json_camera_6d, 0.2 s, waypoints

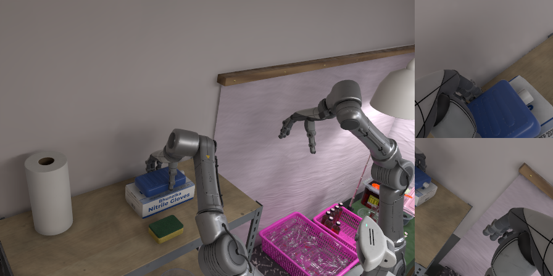R 299 14 1168, -11 87 47, -62 -43 65, 104, tips 9 -10 133, 25 112 135, 7 113 135, -11 113 131. L -151 142 1217, -11 87 47, 62 43 -65, 86, tips 10 0 134, 25 -102 136, 7 -103 135, -11 -103 131. Camera 805, 11 -87 -47
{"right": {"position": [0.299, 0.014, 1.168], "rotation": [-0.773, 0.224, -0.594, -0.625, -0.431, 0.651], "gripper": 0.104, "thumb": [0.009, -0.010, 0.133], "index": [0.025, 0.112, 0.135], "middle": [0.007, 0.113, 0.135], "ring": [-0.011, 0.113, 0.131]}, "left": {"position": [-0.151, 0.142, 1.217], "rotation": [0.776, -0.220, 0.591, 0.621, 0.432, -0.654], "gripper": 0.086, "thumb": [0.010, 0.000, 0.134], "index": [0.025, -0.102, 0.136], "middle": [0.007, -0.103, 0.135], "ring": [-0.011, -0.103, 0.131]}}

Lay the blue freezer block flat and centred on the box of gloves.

{"right": {"position": [0.300, 0.014, 1.169], "rotation": [-0.773, 0.222, -0.594, -0.624, -0.432, 0.651], "gripper": 0.104, "thumb": [0.009, -0.010, 0.133], "index": [0.025, 0.112, 0.135], "middle": [0.007, 0.113, 0.135], "ring": [-0.011, 0.113, 0.131]}, "left": {"position": [-0.150, 0.141, 1.217], "rotation": [0.784, -0.212, 0.584, 0.610, 0.439, -0.659], "gripper": 0.072, "thumb": [0.009, -0.029, 0.133], "index": [0.025, -0.088, 0.137], "middle": [0.006, -0.093, 0.135], "ring": [-0.011, -0.098, 0.132]}}
